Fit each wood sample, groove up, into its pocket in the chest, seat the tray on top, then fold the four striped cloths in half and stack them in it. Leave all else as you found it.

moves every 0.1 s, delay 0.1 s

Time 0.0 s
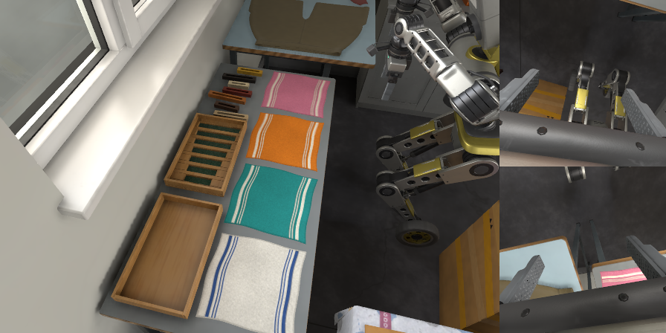C551 R639681550500600500477500403110e674638612 L612678478500600500523500597110e638636412

hold
B500500503
B502500510
B504500519
B505500529
L500500499 B507500539
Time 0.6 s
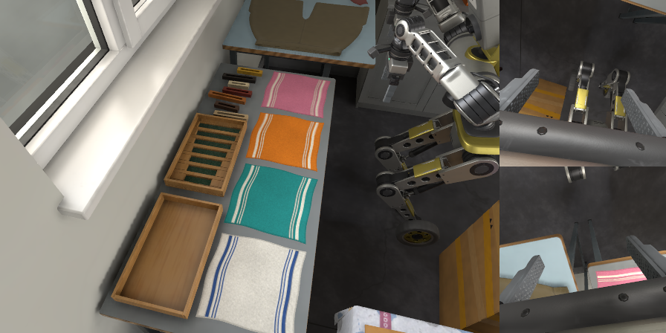C551 R636681548500600500481500402110e671638611 L612678475500600500519500598110e640636410

R500500499 B508500548
B510501556
B511501563
B512501569
B513501574
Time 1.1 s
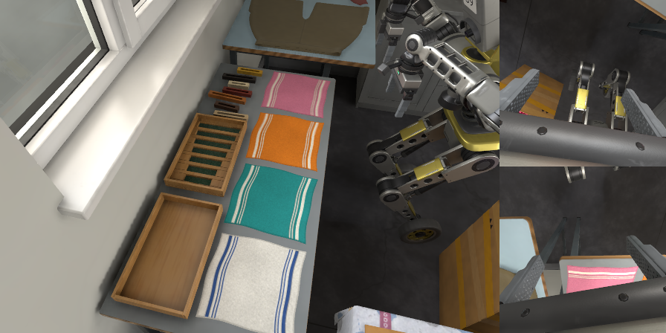C551 R622681530500600500504500400110e640638599 L616678454500600500496500600110e658636397

B513501578
L500500499 B514501581
B514501582
R500500499 B514501582
B514501581
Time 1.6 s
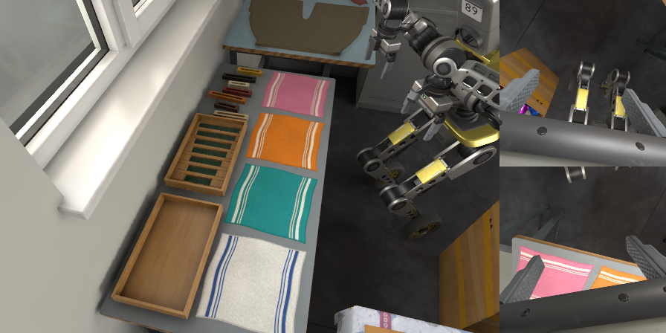C551 R611681504500600500533500406110e608638575 L627678428500600500467500594110e685636387

B514501579
B514501576
B512501572
B511501566
R500500501 B510500559
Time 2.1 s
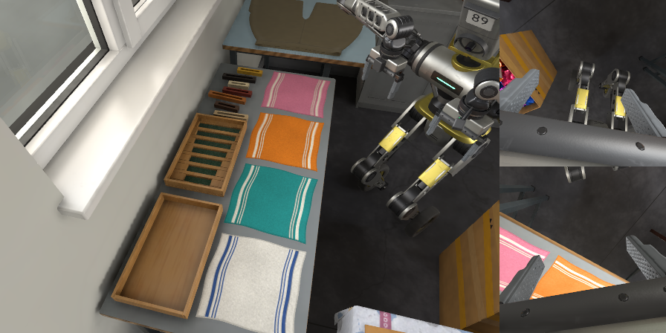C551 R608681479500600500556500417110e589638550 L642678411500600500444500583110e706636385

B509500551
L499500501 B508500543
B506500534
B504500524
B502500514
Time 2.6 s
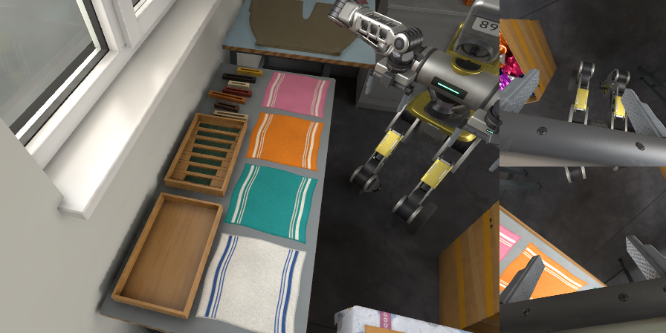C551 R609681463500600500569500428110e577638526 L655678401500600500431500572110e724636387

R500499501 L499500501 B502500505
B508500500
B518500499
R499501499 B531500500
B542500501
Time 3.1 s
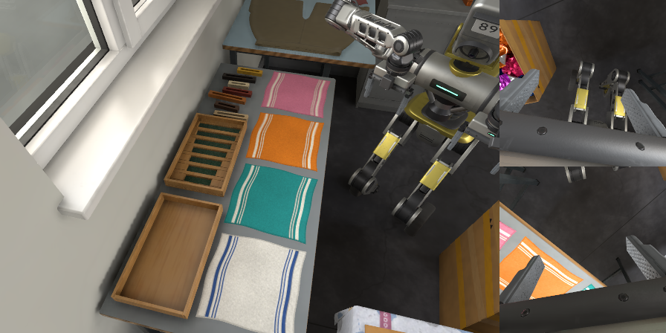C551 R604681458500600500570500428110e571638521 L650678397500600500430500572110e720636382

B551500500
B558500500
B563500500
B566500500
B567500500
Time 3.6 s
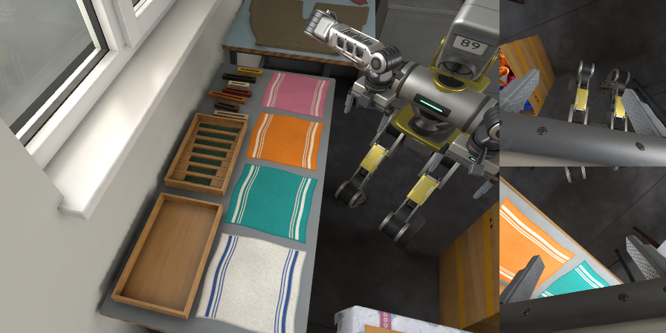C551 R582681436500600500570500428110e549638499 L628678375500600500430500572110e698636361

B566500500
B562500500
B557500500
L501500500 B550500500
B541500500
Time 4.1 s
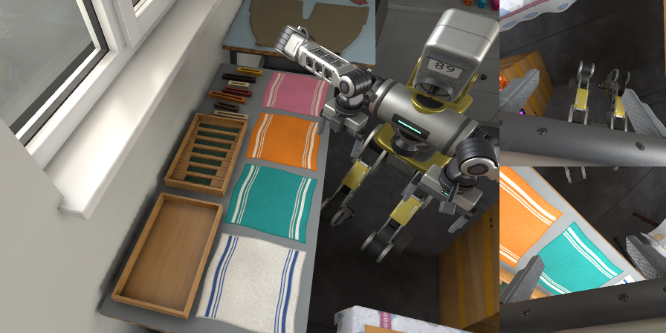C551 R560681415500600500570500428110e530638480 L607678354500600500430500572110e678636342

B530500500
B519500500
B508500500
hold
B500500500
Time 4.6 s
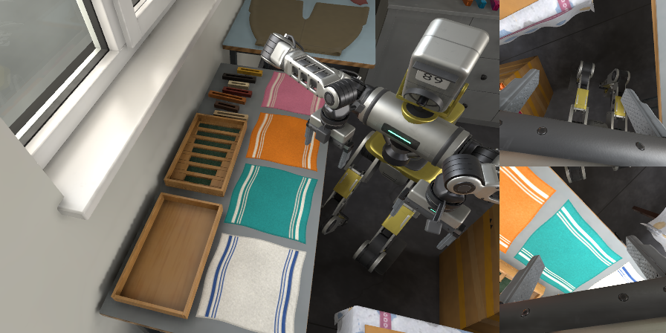C551 R552681407500600500570500428110e519638470 L598678346500600500430500572110e668636332

B502500500
B504500500
B505500500
B506500500
B506500500
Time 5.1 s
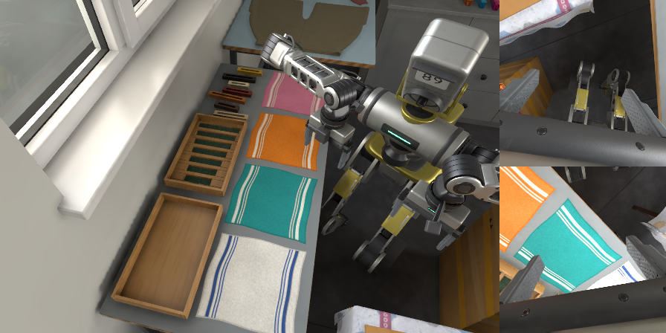C551 R551681406500600500570500428110e519638469 L597678345500600500430500572110e667636331

B507500500
B508500500
B508500500
B508500500
B509500500
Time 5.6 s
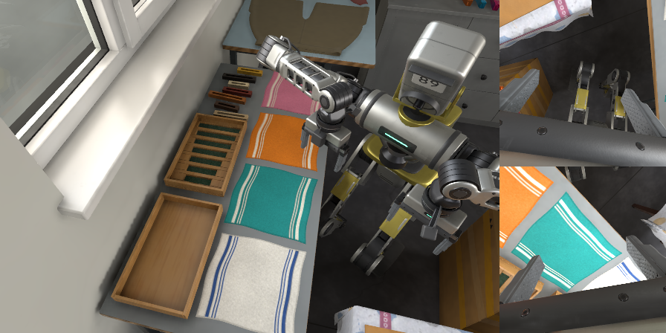C551 R548681403500600500570500428110e515638466 L594678342500600500430500572110e664636328

B510500500
B511500500
B511500500
B511500500
B510500500
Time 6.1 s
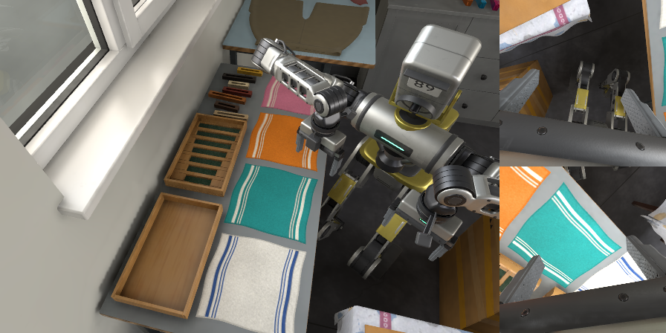C551 R544681399500600500570500428110e511638462 L590678338500600500430500572110e660636324

B510500500
B511500500
B511500500
B511500500
B511500500
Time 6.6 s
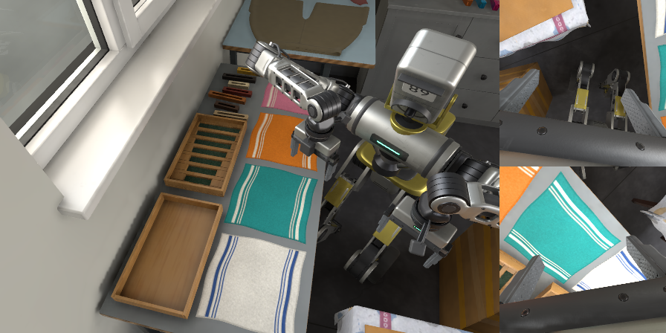C551 R540681395500600500570500428110e508638459 L586678334500600500430500572110e656636321

B510500500
B509500500
B509500500
B509500500
B508500500
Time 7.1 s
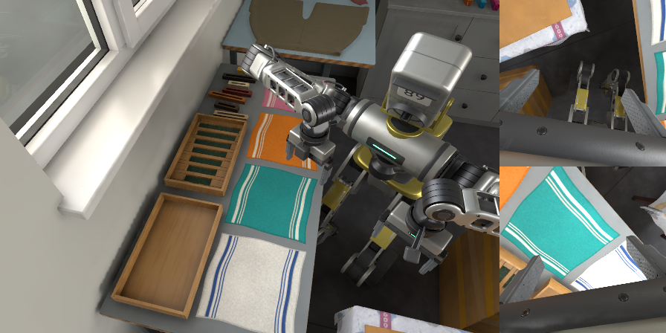C551 R536681391500600500570500428110e503638455 L582678330500600500430500572110e652636316

B507500500
B507500500
B506500500
B505500500
B504500500
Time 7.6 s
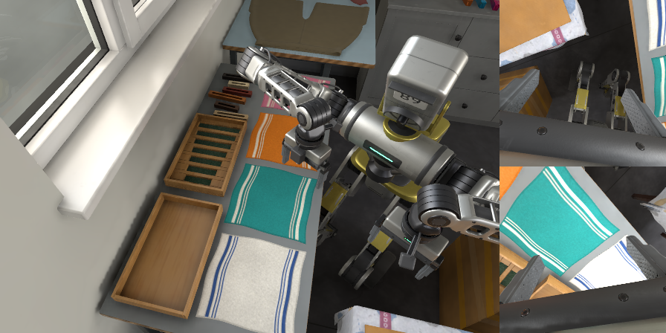C551 R534681389500600500570500428110e501638453 L580678328500600500430500572110e650636314

B503500500
B502500500
hold
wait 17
B500500496
B500500483
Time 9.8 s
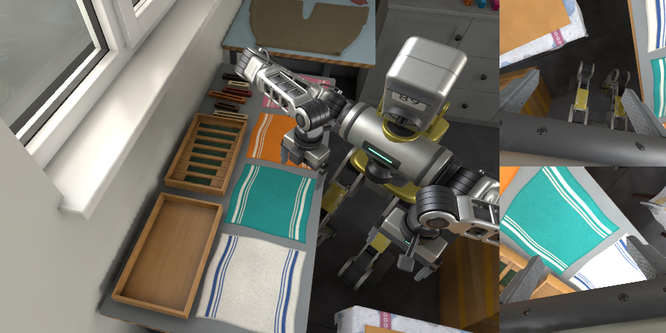C551 R533681388500600500570500428110e500638452 L579678327500600500430500572110e649636313

B500500464
R499500501 L499500501 B500500450
B500500446
B500500452
B500500466
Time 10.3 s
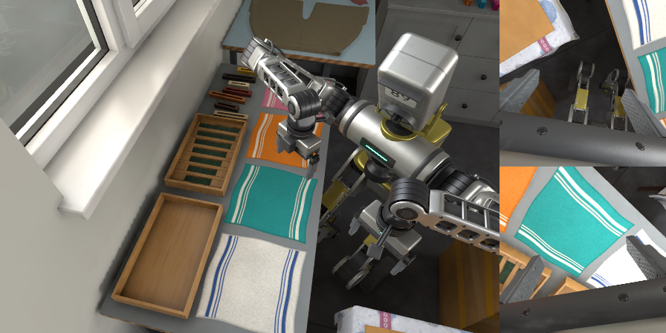C551 R529681399500600500560500420110e505638466 L567678332500600500440500580110e634636309

B500500485
R501500499 L501500499 B501500496
B502500496
B502500491
B503500488
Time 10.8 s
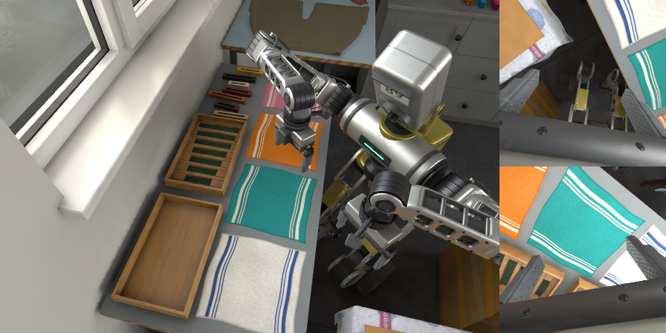C551 R527681404500600500554500416110e508638473 L561678335500600500446500584110e626636308

B504500486
B504500484
B504500484
B504500486
B503500488
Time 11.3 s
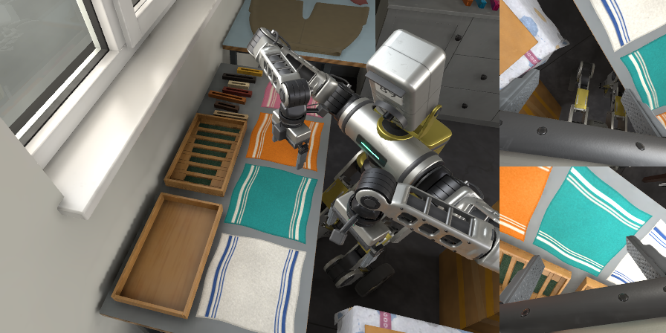C551 R525681408500600500549500413110e509638478 L554678337500600500451500587110e617636306

B502500492
B501500496
hold
hold
hold
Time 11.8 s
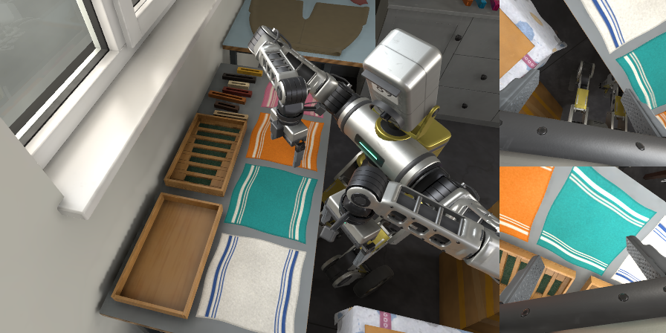C551 R524681409500600500547500412110e510638479 L551678338500600500453500588110e615636305

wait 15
B500500496
B500500485
B500500469
R500500501 L499500501 B500500455
B500500443
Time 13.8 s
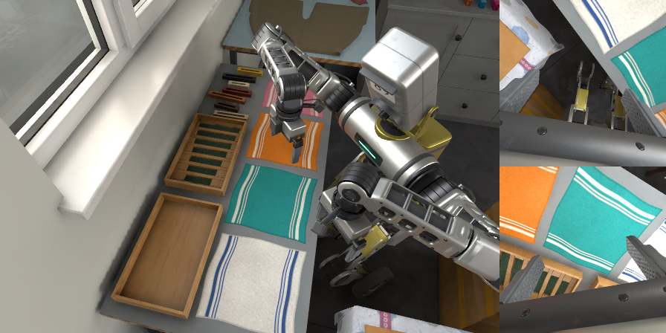C551 R523681416500600500540500408110e515638487 L545678343500600500460500592110e605636305

R500500501 B500500434
B500500428
B500500426
B500500428
B500500434
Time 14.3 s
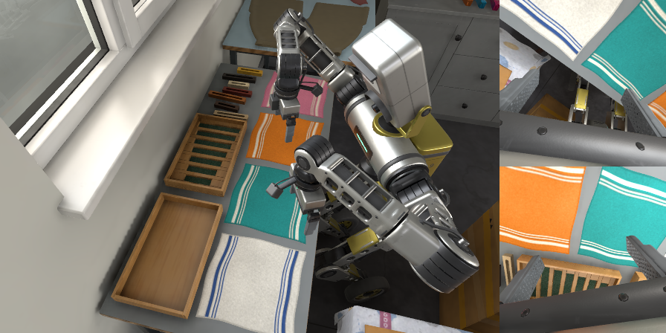C551 R524681436500600500518500402110e530638505 L528678360500600500482500598110e581636308

B500500442
B500500453
B500500467
B500500482
R500500499 L500500499 B504500494
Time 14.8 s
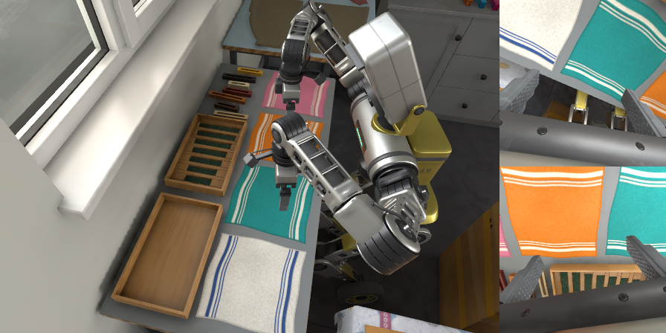C551 R528681451500600500500500400110e549638519 L518678375500600500500500600110e558636316

B515500500
B527500501
R497501500 L498501500 B530500501
B521500500
hold
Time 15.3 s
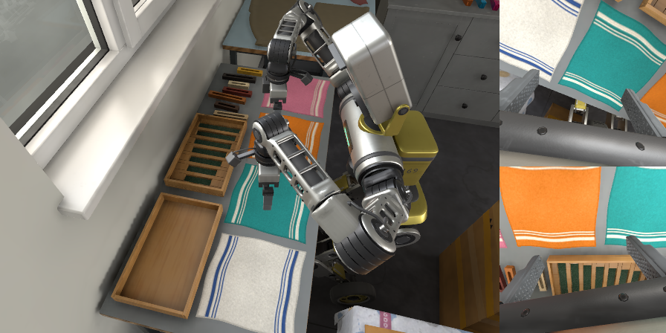C551 R516681451500600500500500400110e538638519 L507679375500600500500500600110e548636316

hold
hold
hold
hold
hold
R499500501500503500500
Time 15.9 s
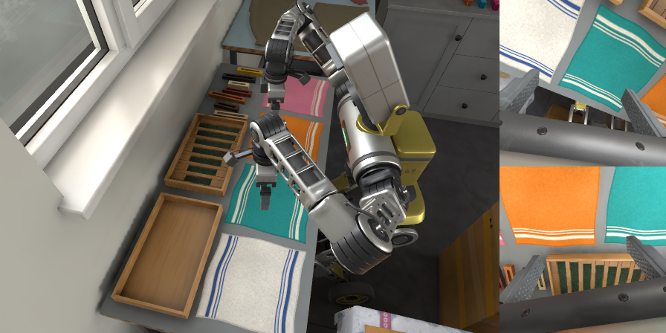C551 R517681451500600500500500400110e538638519 L508678375500600500500500600110e548636316

R497501503500506501500
R494501507499510501500
R492502509498514502500
R490502510498517502500
R490502510499518502500
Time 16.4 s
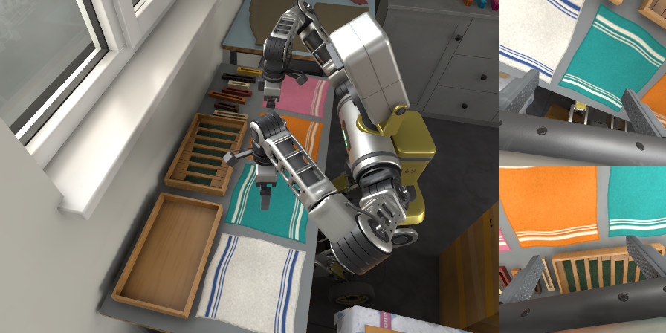C551 R514681454498600498482498402110e540639522 L507678375500600500500500600110e548636316

R490502511499518502500
R490502511499518502500e508500507
R489502511499518502500e508499506
R489502510499518503500
R490502510498518503500
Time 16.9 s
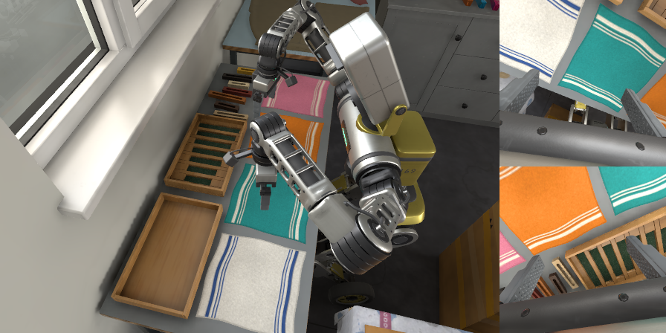C551 R509683460494600498451495413110e543640525 L508678375500600500500500600110e548637316

R490502511498518502500
R490502511499518502500
R490502511499518502500
R490502511499518502500
R490502512499518502500
